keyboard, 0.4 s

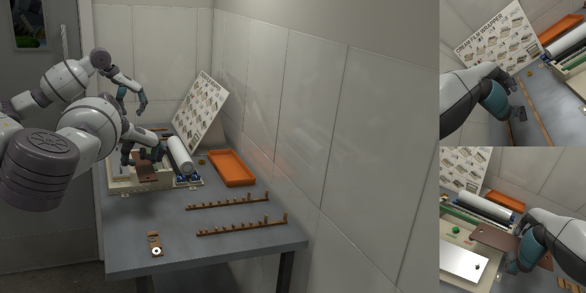R -220 566 1155, -6 98 20, 96 0 30, 29, tips 24 24 136, 26 92 136, 9 56 79. L -352 540 1619, -1 100 -1, -96 -1 -29, 40, tips 22 -28 153, 34 -88 154, 9 -88 154. Base. Camera 1476, 2 39 92, 100 -5 0

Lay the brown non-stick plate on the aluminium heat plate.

R> a50 r4 w60 x15
